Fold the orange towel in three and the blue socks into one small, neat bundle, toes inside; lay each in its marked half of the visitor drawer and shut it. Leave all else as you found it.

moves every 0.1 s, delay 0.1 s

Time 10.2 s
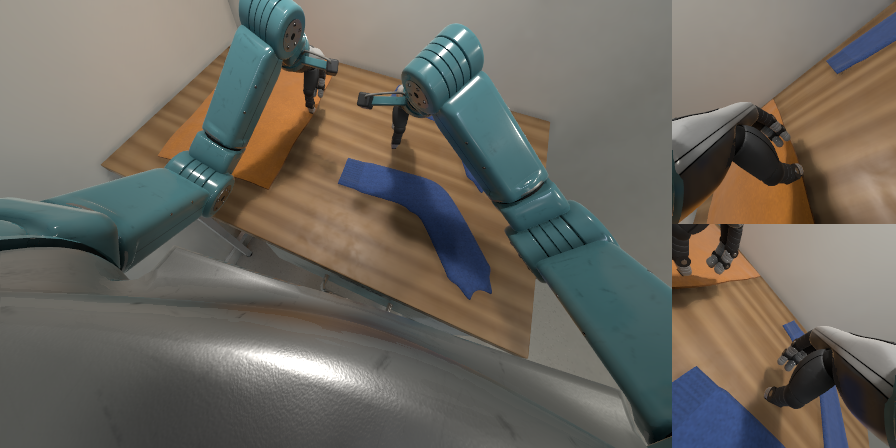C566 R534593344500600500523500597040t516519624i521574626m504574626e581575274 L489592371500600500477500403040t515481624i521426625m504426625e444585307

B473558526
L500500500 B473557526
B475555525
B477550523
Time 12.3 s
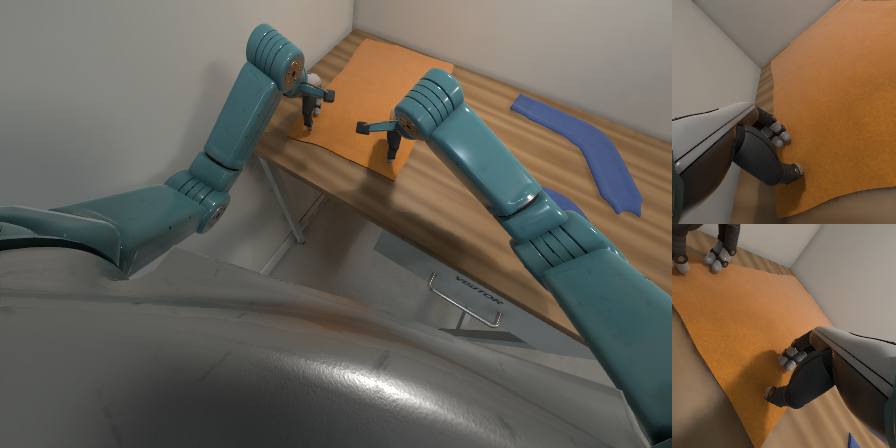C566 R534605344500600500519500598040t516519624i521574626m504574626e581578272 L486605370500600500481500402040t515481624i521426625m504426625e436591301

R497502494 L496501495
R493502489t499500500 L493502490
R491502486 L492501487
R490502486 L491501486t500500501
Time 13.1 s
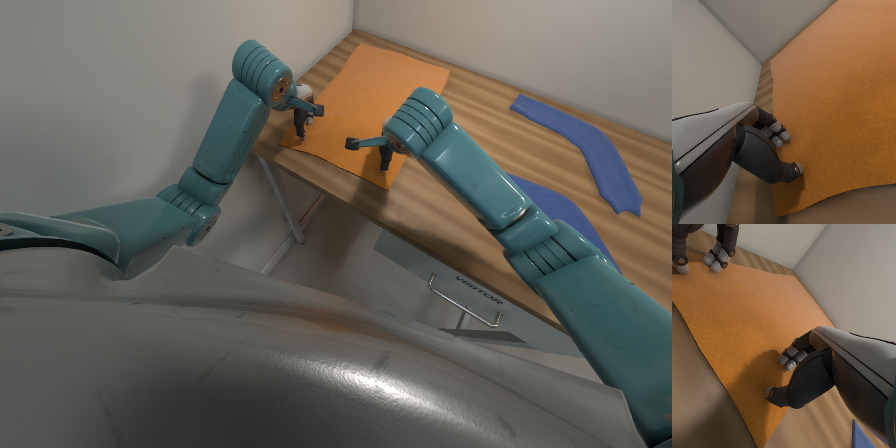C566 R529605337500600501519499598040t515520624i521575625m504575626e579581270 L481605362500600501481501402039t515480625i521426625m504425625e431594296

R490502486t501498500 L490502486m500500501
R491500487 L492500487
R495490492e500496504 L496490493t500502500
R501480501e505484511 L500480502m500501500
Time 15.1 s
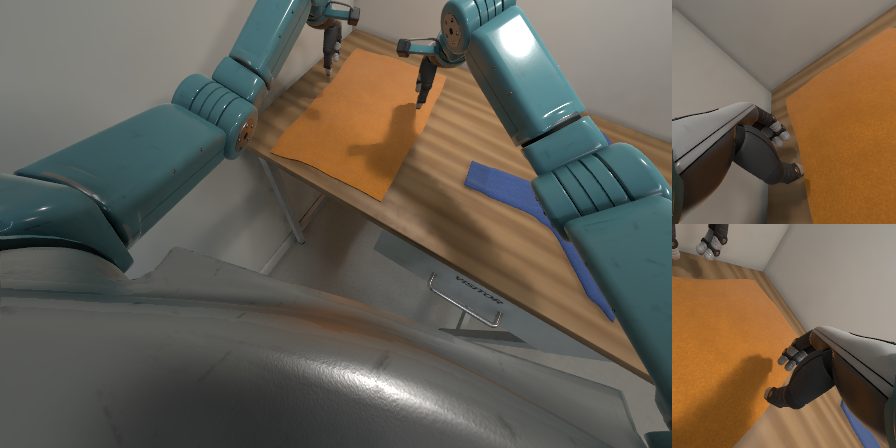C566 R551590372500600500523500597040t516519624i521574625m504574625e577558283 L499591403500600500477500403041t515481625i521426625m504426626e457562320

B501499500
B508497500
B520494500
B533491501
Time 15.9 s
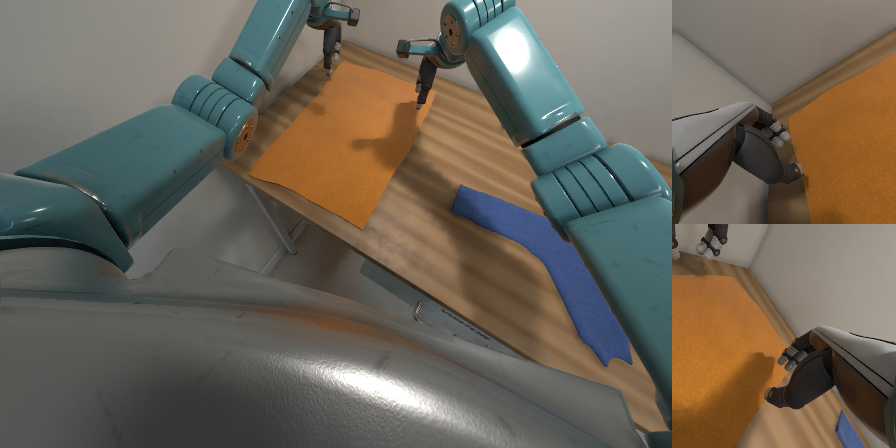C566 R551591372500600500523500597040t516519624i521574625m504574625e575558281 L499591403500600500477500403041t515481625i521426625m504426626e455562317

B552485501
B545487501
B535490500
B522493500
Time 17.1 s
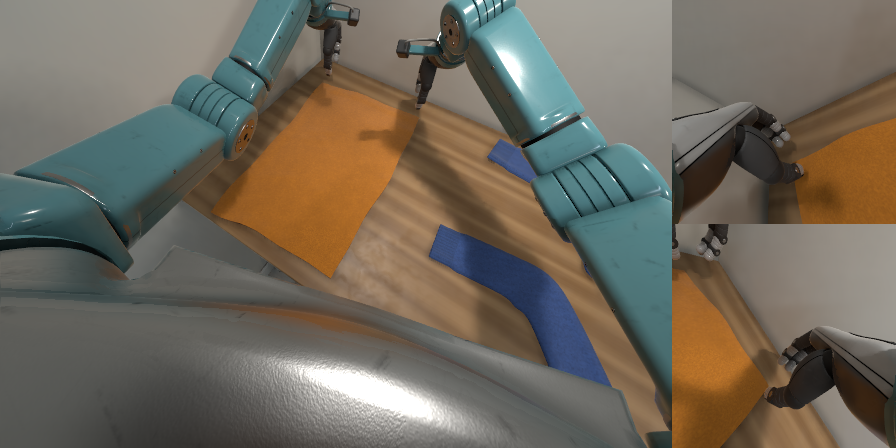C566 R551591372500600500523500597040t516519624i521574625m504574625e577558283 L499591403500600500477500403041t515481625i521426625m504426626e456562320

hold
R495518506500499500500 L496518501500499500500
R491534511 L493534502
R492535510500499500500 L493536503
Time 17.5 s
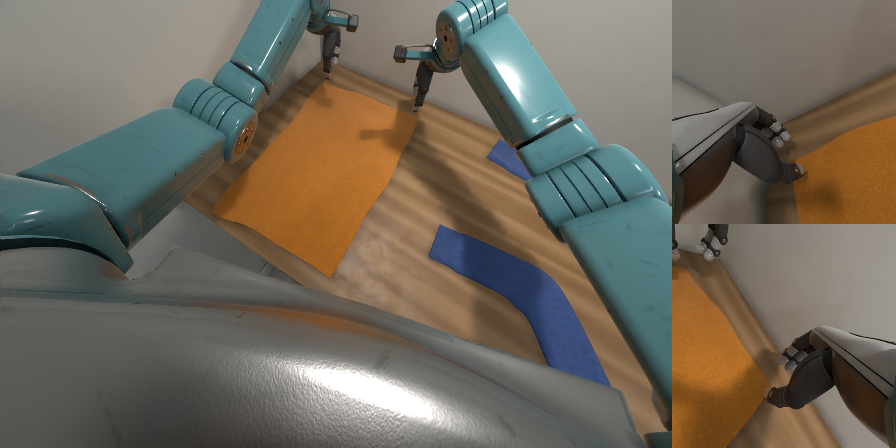C566 R550596374500600500522500597040t516519624i521574625m504574625e575559284 L498595403500600500478500402041t515481625i521426625m504426626e456563320

R497524505500499500500 L497524502
R500516501 L500515500
R500511500 L501510499
L500506500
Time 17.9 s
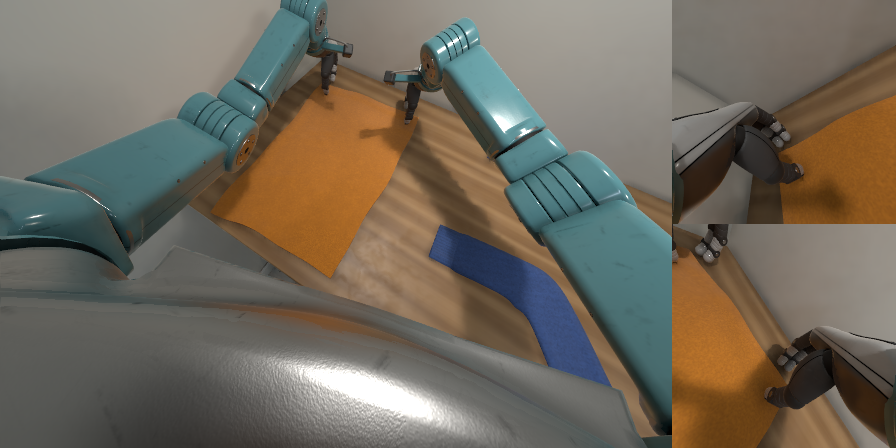C566 R549605375500600500521500598040t516519624i521574625m504574625e571562284 L497605404500600500478500402041t515481625i521426625m504426626e455567318

hold
Lt500500499
hold
Rm500500501 Lt500499500
R500502500
L500502500
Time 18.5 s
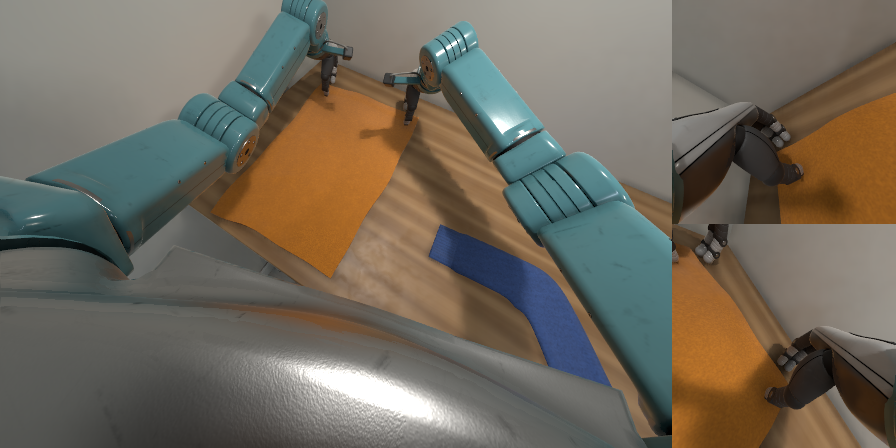C566 R549606375500600500521500598039t515520624i521574625m504574625e570562284 L497606404500600500478500402040t515481624i521426625m504426626e456568318

L500503500
R500503500t500499501
Rt500503501i500497501m500496500 Li500501500m500501499
Rt501506499i500497500m500497499 L500503501t500493499i500504500m500503499
Rt500502500i500499500m500498500 Lt500498500i500502500m500503500
Rt501506499i500497499m500498499 Lt500495500i500502500m500501500
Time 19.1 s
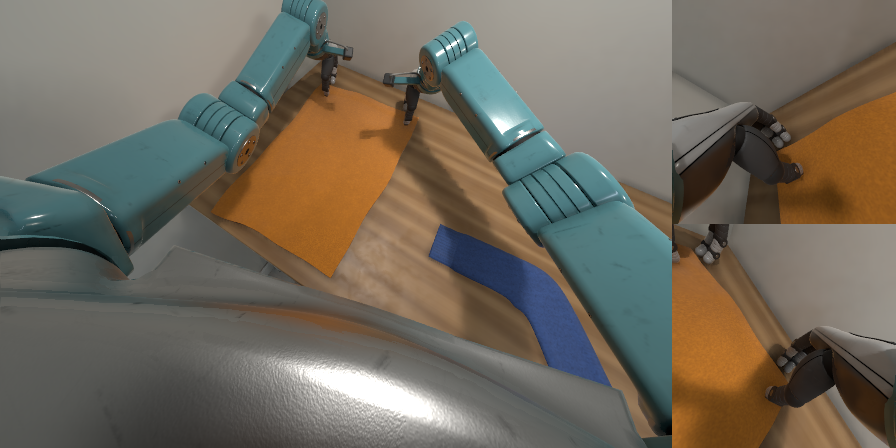C566 R549606375500600500521500598034t515522624i521571625m504571625e571562284 L497606404500600500478500402037t515479624i521428625m504428625e456568318

Rt501510498i500494499m500497499 L500503501t501486498i500508499m500504499
Rt502517496i500490498m500495498 L500504501t502476494i500514497m500508498
R500503500t502523493i500486496m500493498 L500504500t503474492i499515495m500509497
R500503498t502519494i499488497m500493499 L499503497t502481493i499512496m500509498
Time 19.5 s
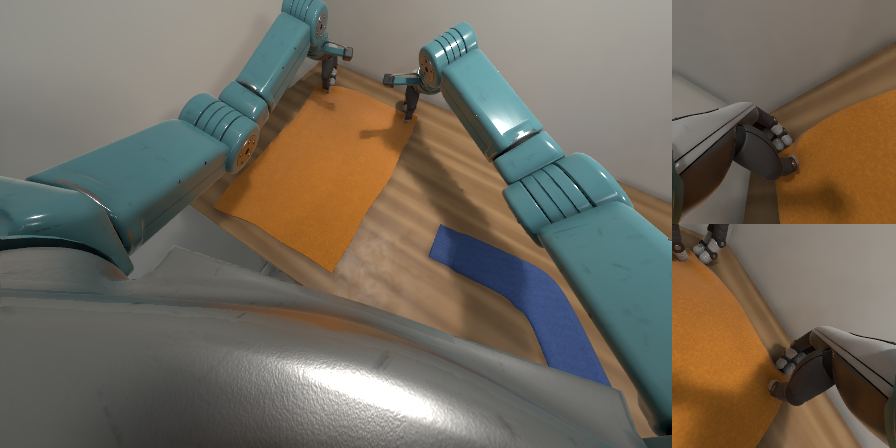C566 R549606375500600500521500598017t516533622i521564624m504567624e570562284 L497606404500600500478500402014t516464621i521438623m504434624e456568318

R500502496t501513496i499491498m500494499 L499502496t501489497i500508498
R499501495t501509497i500492498m500495499 L498502495m500505499
R499502494t501511496i500490497m500495499 L498503494t501490497i500509498m500505499
R499503495t501511496m500495500 L499504494t500489496i499510497m500506499
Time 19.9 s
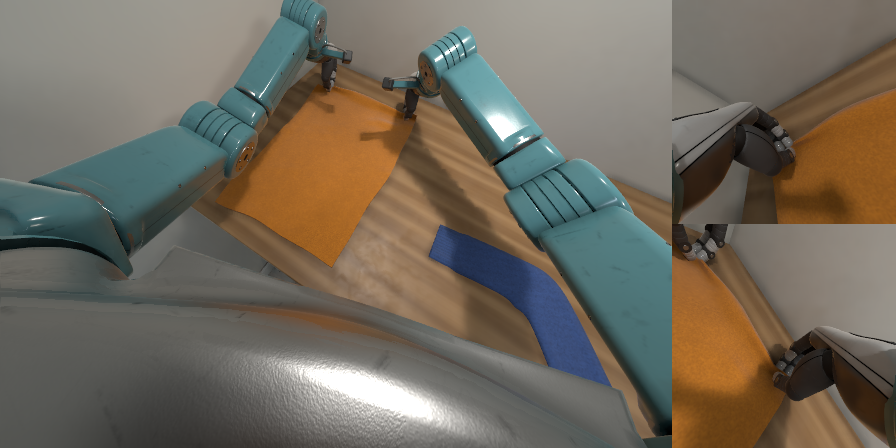C566 R548606374500600500521500598002t517542620i521559623m504560623e572564283 L496606402501600500478501402002t517457620i521441623m504439623e454570317

R499503495t501512496i499489497 L499504494t500488495i499511497m500507499
R499503495t501512495i499488496m500495499 L499505494t500487495i499512496
R499504494t501513495i499486496 L498505494m501507498
R500504494t501514494m500495498 L498505494t501486494i500513496
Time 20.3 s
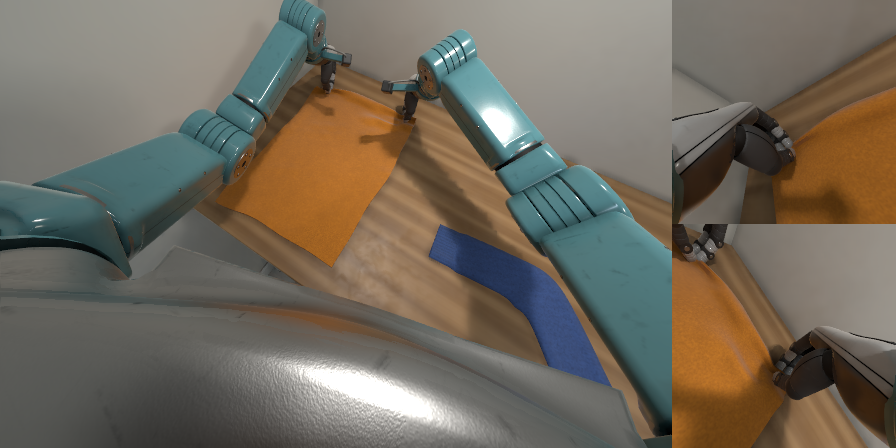C566 R548606372500600501521500598001t517543620i520559624m504558623e573565282 L496606400501600501478501402001t517457621i520442623m504441624e453573316

R500504495i500486495 Lt501485494
Rt501515494i500485495m501495498 L499505497m500506498
Li499514495m500507497
Lt501484493
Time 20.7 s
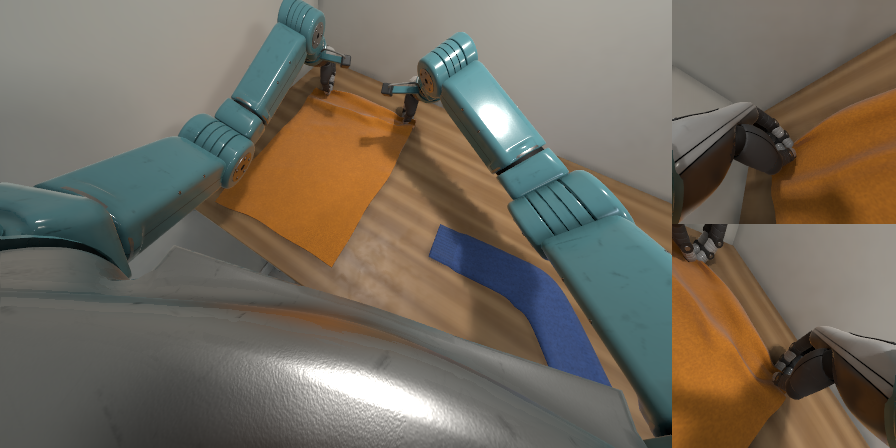C566 R548606370500600501521499598000t517543621i521559624m504557623e575567281 L496606399501600501478501402000t517457621i521442624m505443624e452574315

Rt501516493i499485494m500494498 Lt501483493i499515495m500507497
hold
Li500515494
Rt501517493 Lt501482492m500507498
Ri499484494 Lt501481492i499515494
hold
R499502499m500494498 L499503499i499516494m500506497
R497486495501500499500 L496487495500499500500m501507497
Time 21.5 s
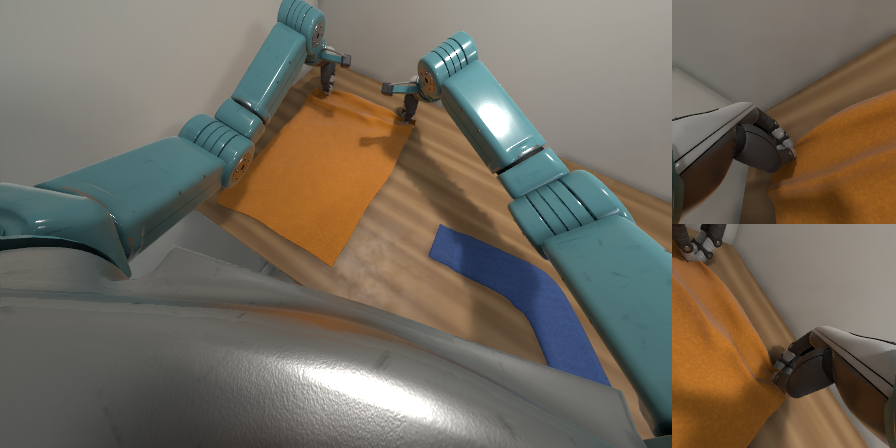C566 R548606370500600501521499598000t517543622i522558625m504556624e575567281 L496606399501600501478501402000t517458622i520443625m504446624e452574315

R494468489503500498500 L493469490502499499500t501480491e485502501
R491456484504500497500t501518492m500494497 L491457484504500498500i498517493e480502500
R488456479504500496500i497484493 L488457479505500497500
R485461475505500496500 L485461475505500496500m500503499
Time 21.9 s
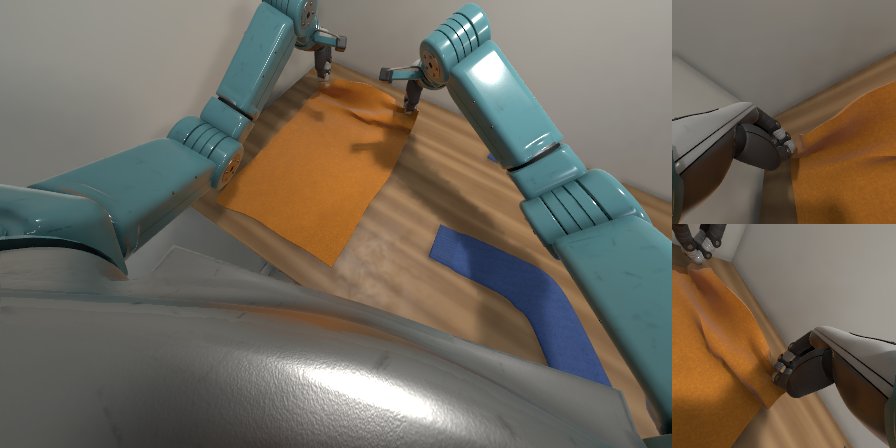C566 R545593365503600505521494598000t517543622i522558625m504555624e578566280 L493593394503600505479505402000t515451620i522447624m505450623e447575315

R484467473505500496500i498483493 L484467473505500496500
R489480482503500498500 L490480482t500506504i500503501m499500502
R496493493501500499500
Lt500506503i499503500m500497502
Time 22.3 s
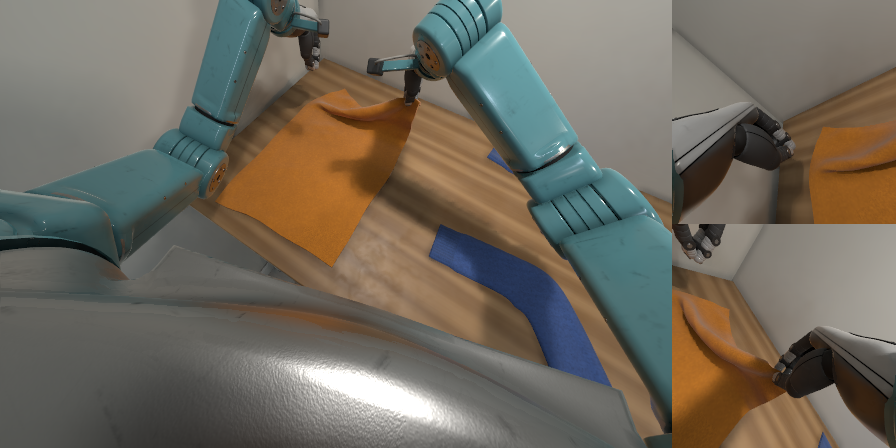C566 R540581357508599511521487597000t516543622i521558625m504555624e580565280 L488582385507599511480512403000t515454622i522446626m504450624e439579313

R500501501 Lt501493497i498510496m500503499
L500500499t502482492i498516493m501507497
Lt503477489i498518491m501509496
hold
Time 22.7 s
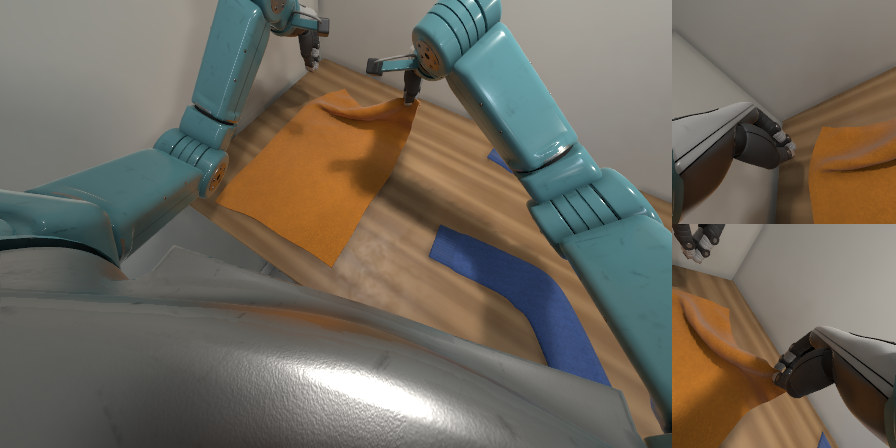C566 R540582357508599511521488597000t516543622i521558625m504555624e580565280 L488582385507599511480512403000t514454623i522448626m504451625e439578313

hold
L506503502499505501500t503487493i497511494m499503497
L514507505499512502500t501506500i498496499m499491500
L519509508498517502500t500523502i499481501m499480501
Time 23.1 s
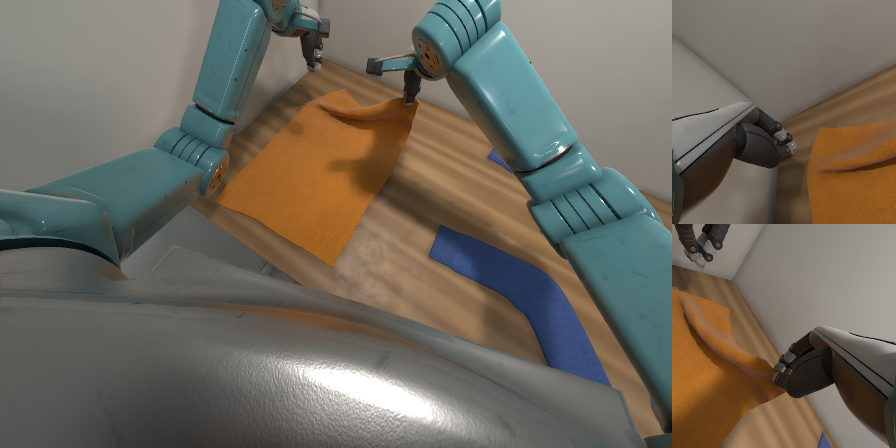C566 R540582357508599511521488597000t516543622i521558625m504555624e580565280 L489583386506599509475511404000t515452622i523448625m504450624e440578313

L520510508498518502500t500526503i500481501m500476502
L519510508498518503500t500522502i499482501m500484501
L519510508498518503500
L520509508498518502500t500505500m500498499
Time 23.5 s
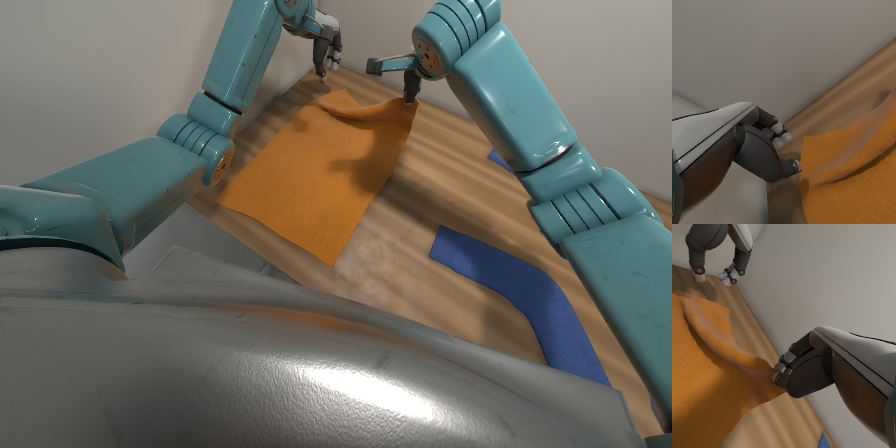C566 R540582357508599511521488597000t516543622i521558625m504555624e580565280 L497587389504600505450506414035t515477624i522428626m504427626e443574315

L520510508498518502500
L520510508498517502500
L520510508499517503500
L514507506499513502500
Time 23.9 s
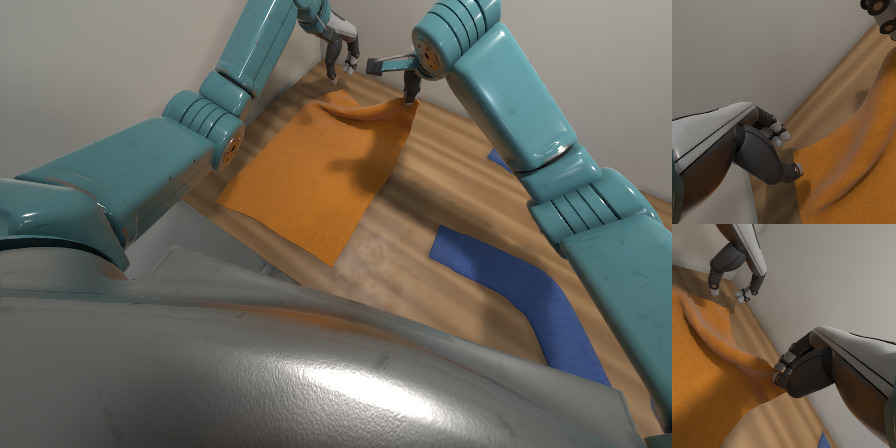C566 R540582357508599511521488597000t516543622i521558625m504555624e580565280 L506591392501600500429501429040t515480624i521425626m504426625e450567319

hold
hold
hold
hold
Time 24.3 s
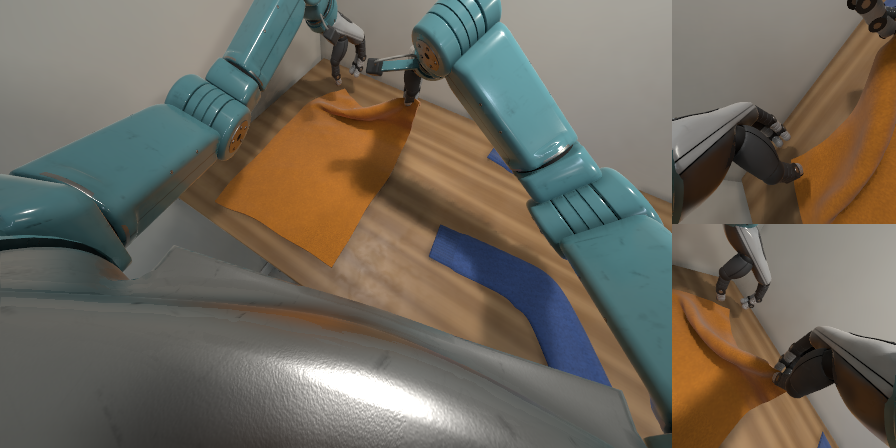C566 R540582357508599511521488597000t516543622i521558625m504555624e580565280 L508592393500600500424500436040t515481624i521425626m504426625e454563320

L500511500
L500521500
L500525499
L500522500
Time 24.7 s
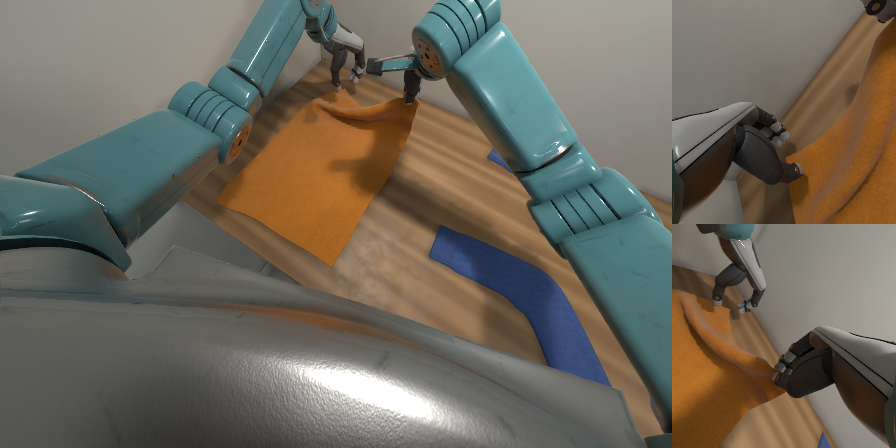C566 R540582357508599511521488597000t516543622i521558625m504555624e580565280 L508598393500600500424500435040t515481624i521425626m504426625e454565320

L500517500
L501511500
L500508500
L500507500
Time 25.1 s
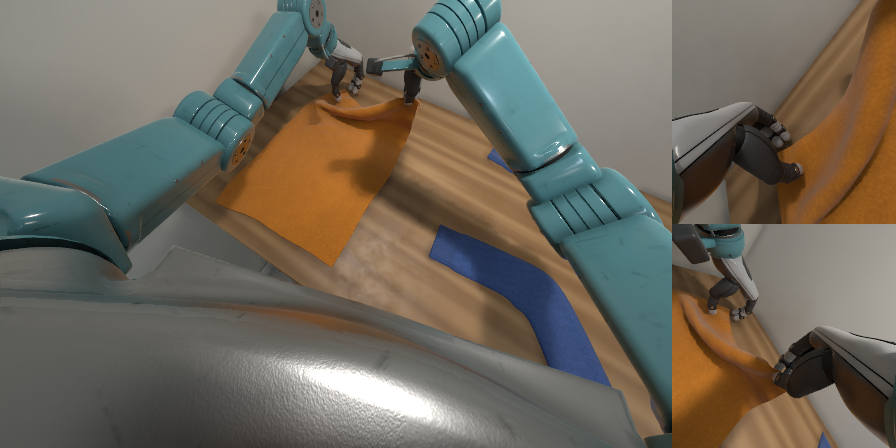C566 R540582357508599511521488597000t516543622i521558625m504555624e580565280 L509604393500600500424500435040t515481624i521425626m504426625e454567318

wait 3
L500502500
L500503500
hold
L500503500t501500500
Lt500499500i500502499m500501500
Lt501492499i500506499m500502500
Lt500498500i500503500
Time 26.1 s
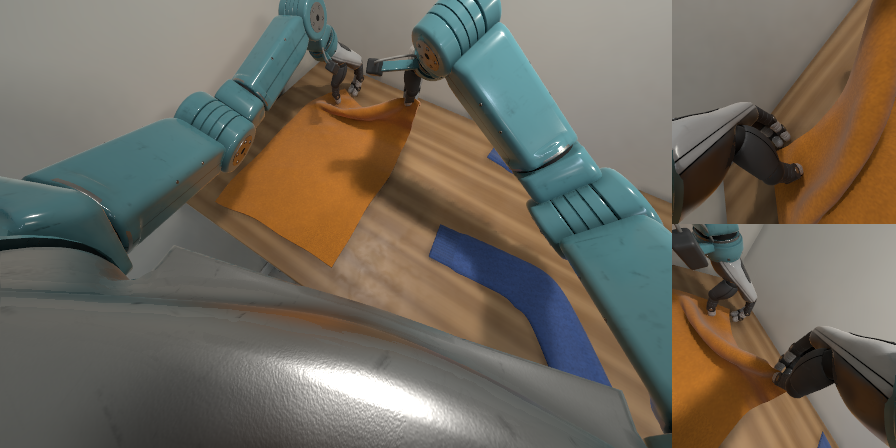C566 R540582357508599511521488597000t516543622i521558625m504555624e580565280 L509606393500600500424500435040t515481624i521426626m504426625e454567318

Lt501495500i500502500m500501500
L500503500t501486497i499508498m500504499
L500504500t502476494i499514496m500508498
L499504499t502476493i499515496m500509498
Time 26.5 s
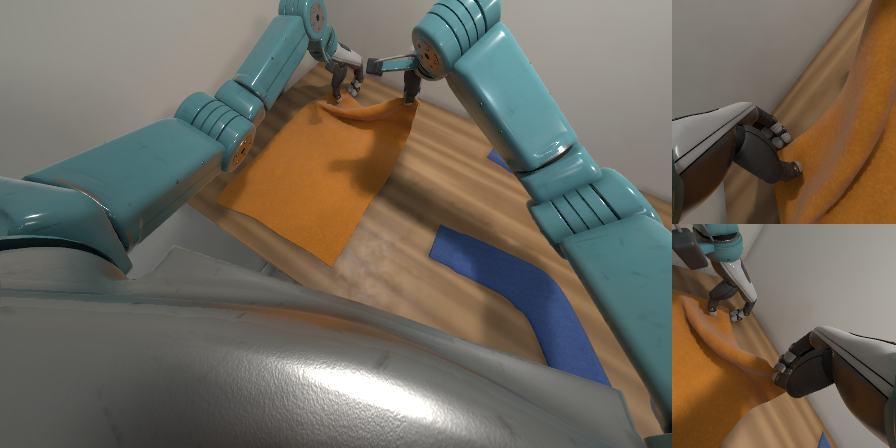C566 R540582357508599511521488597000t516543622i521558625m504555624e580565280 L509606393500600500424500435031t515476624i521431625m504428625e454568318

L498502498t502483494i500511497m500508498
L496502497i500509498m500506499
L495503496t501490497i500509498m500505500
L495503496t501489496i500510497m500504499
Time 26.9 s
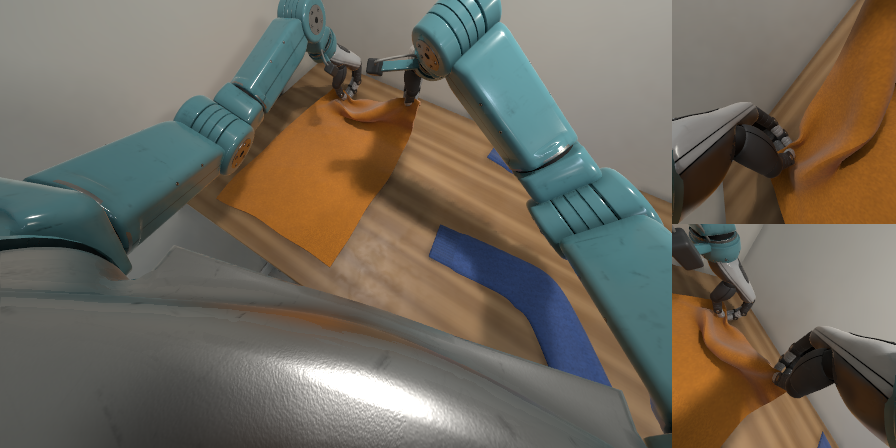C566 R540582357508599511521488597000t516543622i521558625m504555624e580565280 L508606393500600500424500435004t516458620i521441623m504438623e453569318

L495504496t501488496i500511496m500505499
L495505496t501487496i499513496m500506499
L495505496
L494505496t501487495i499514496m501506499
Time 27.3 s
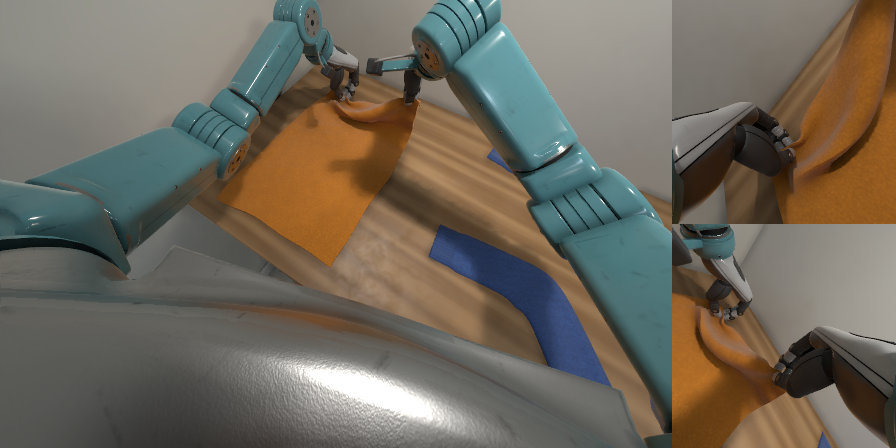C566 R540582357508599511521488597000t516543622i521558625m504555624e580565280 L506606391501600501424501435002t517457620i521441624m504440623e451571317

L494505495t502486494i500515495m501506498
L495505496t502485494m501507498
Li499515494
Lt501484493i499515494
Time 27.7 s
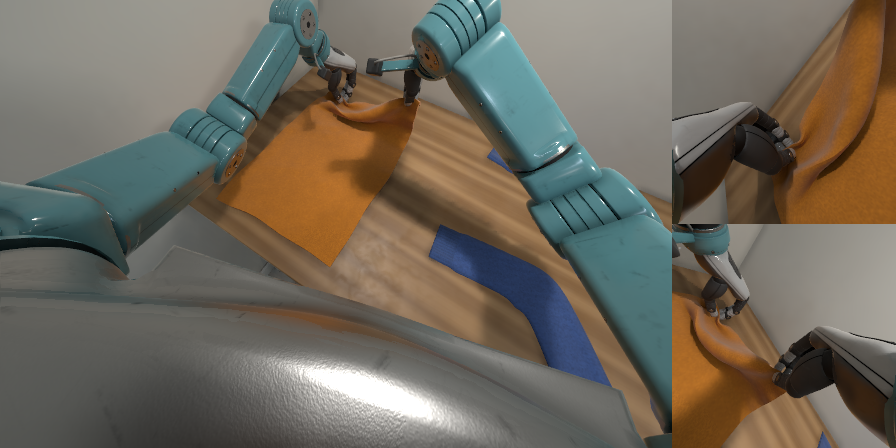C566 R540582357508599511521488597000t516543622i521558625m504555624e580565280 L505606390501600501424501435001t517458621i521442625m505441624e449573316

Lt501483493i499516494m500507497
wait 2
Lm500507497
Li499517493
hold
L499499501500499500500
L496493501501493500500
L492486501501486499500
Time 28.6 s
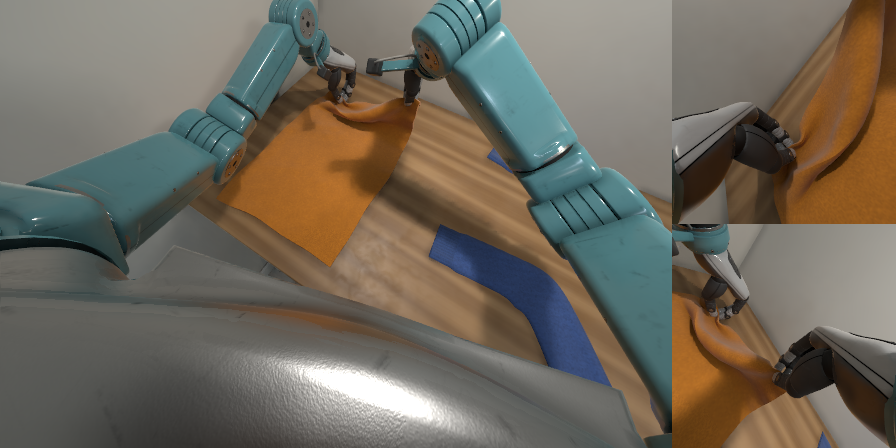C566 R540582357508599511521488597000t516543622i521558625m504555624e580565280 L505605390501600501424501435001t517458622i521442625m504442624e449573316

L491479500502483498500t501482492
L490476500502483498500
L488477498502484498500
L485478497502484497500m500507497
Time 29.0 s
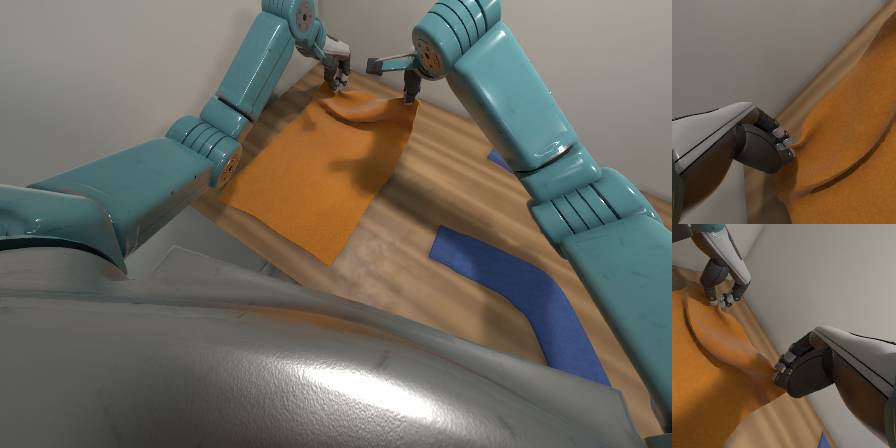C566 R540582357508599511521488597000t516543622i521558625m504555624e580565280 L501598390502600504440504420000t516458622i521442625m504443624e446575315

L483478495502484497500
L482479494502484497500
L482479494503484497500
L483481494502484497500
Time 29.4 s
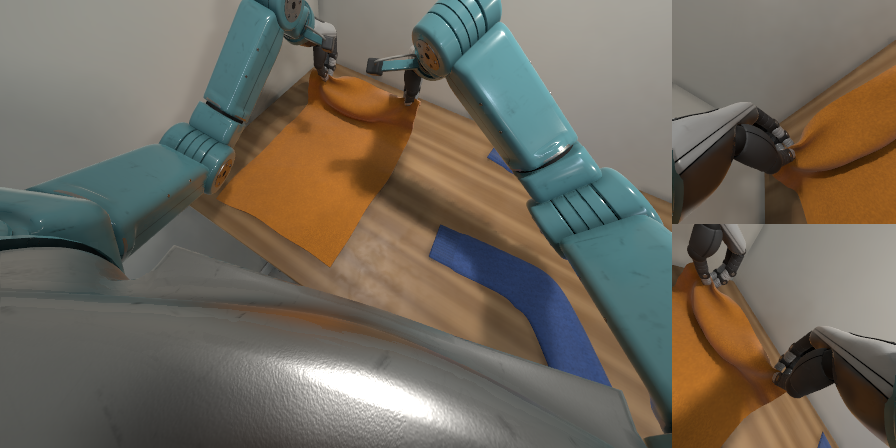C566 R540582357508599511521488597000t516543622i521558625m504555624e580565280 L494588388506600508461509408000t515458622i521442625m504443624e442577313

L489488496501490498500
hold
hold
hold
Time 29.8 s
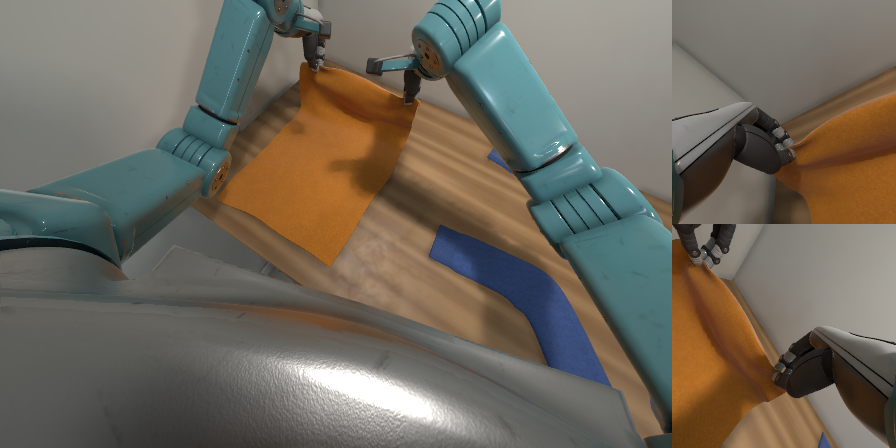C566 R540582357508599511521488597000t516543622i521558625m504555624e579565280 L490583387508599511475513404000t515458622i521442625m504442624e441578313

hold
B496501500
B484505500
B469509500
B458512500
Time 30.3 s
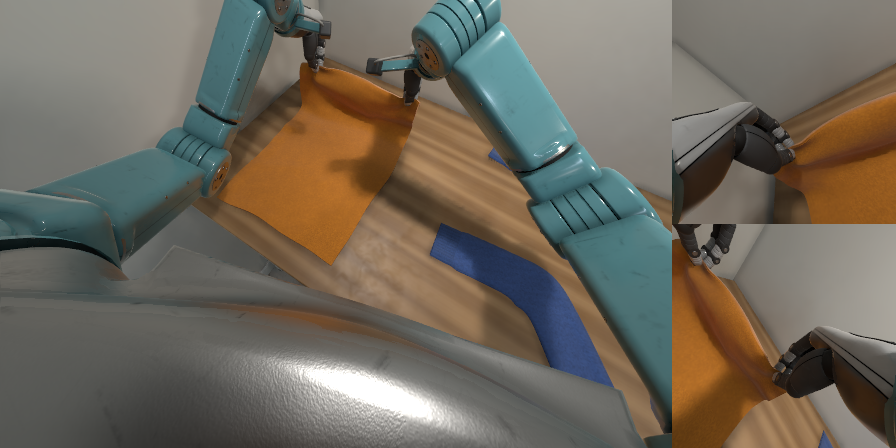C566 R539582356507599511521488597000t516543622i521558625m504555624e579564279 L490583387507599510475512404000t515458622i521442625m504442624e440578312

B455513500
B460512500
B472508500
B489503500
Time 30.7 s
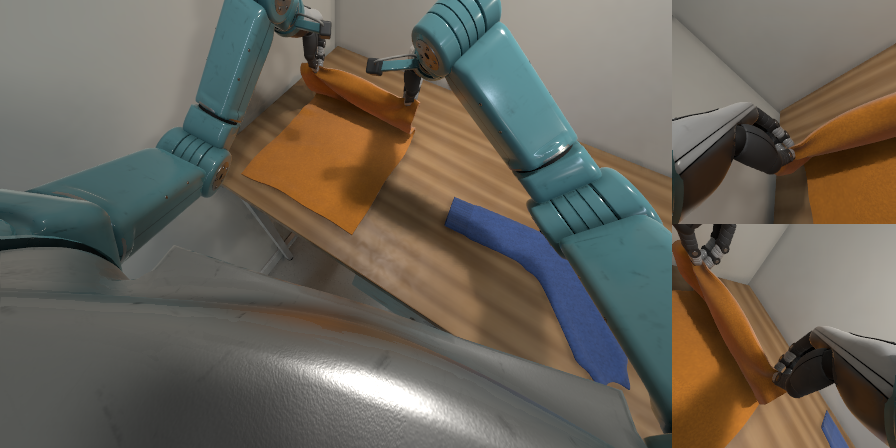C566 R540581357508599511521487597000t516543622i521558625m504555624e580565280 L490583387508599511475513404000t515458622i521442625m504442624e441578313

hold
hold
hold
hold
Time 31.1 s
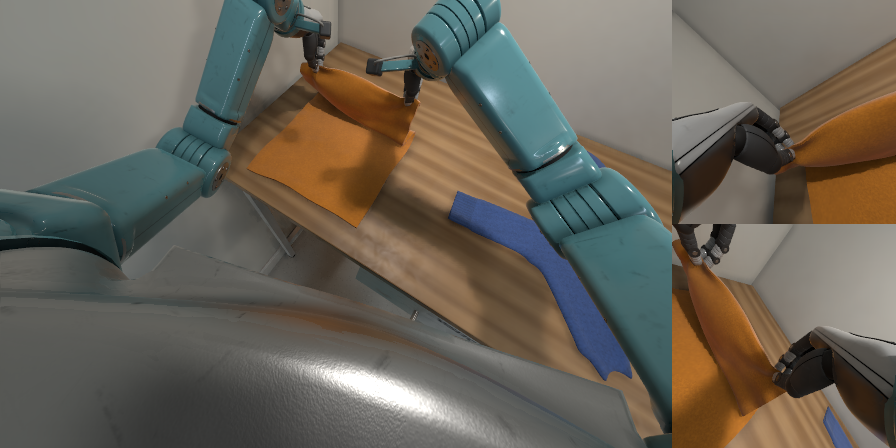C566 R540582357508599511521488597000t516543622i521558625m504555624e579565279 L490583387507599511475512404000t515458622i521442625m504442624e440578312

hold
hold
hold
hold
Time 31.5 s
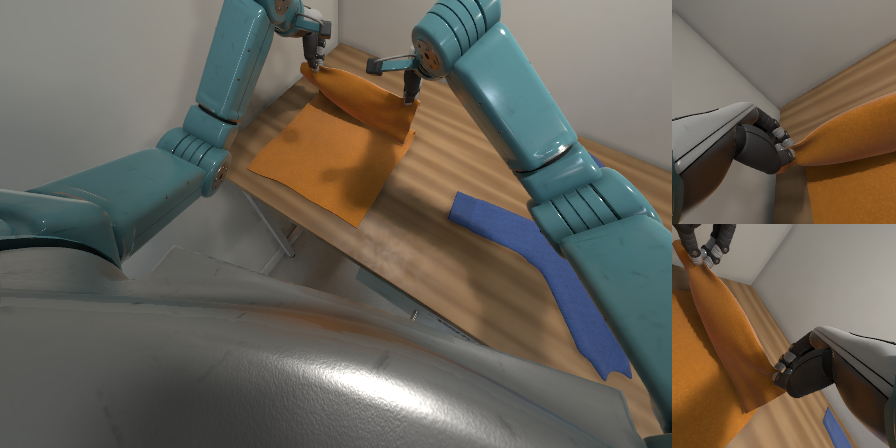C566 R540582357508599511521488597000t516543622i521558625m504555624e579565280 L490583387507599511475512404000t515458622i521442625m504442624e441578313

R500500500 L500500500
R499501498501500499500 L499501499501500499500
R494506489505501497500 L495505490505500497500
R489513479510503495500 L490510481510500494500
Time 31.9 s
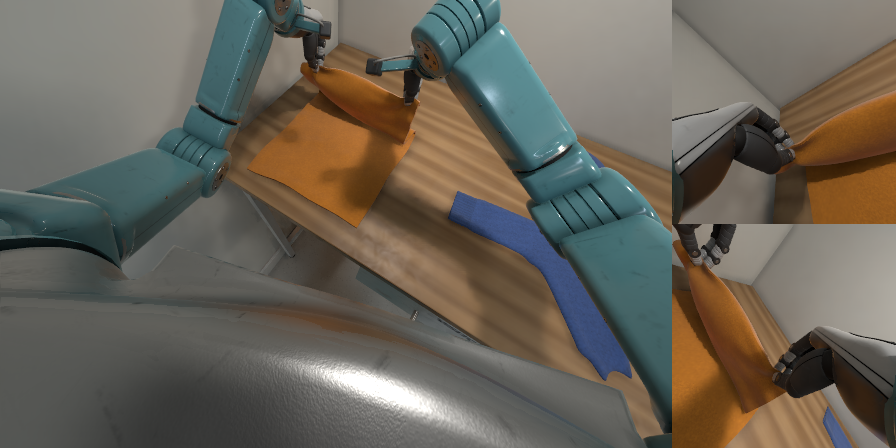C566 R539582356508599511521487597000t516543622i521558625m504555624e579565280 L490583387508599511475513404000t515458622i521442625m504442624e440579312

R487518476511503493500 L488514478511501493500
R489519479510503493500 L489517481510501493500
R492520484507502496500 L492519486506500495500
R494521489 L494521490503500498500
